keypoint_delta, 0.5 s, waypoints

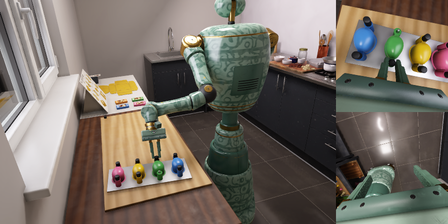R 505 592 1861, 0 100 0, 96 0 27, 110. L -94 621 916, 8 85 -52, -98 -1 -17, 18. Base. Camera 695, -3 40 91, 100 6 0

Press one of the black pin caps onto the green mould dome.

R498498498500500500500499500 L500507498511502506489502502 B500500500
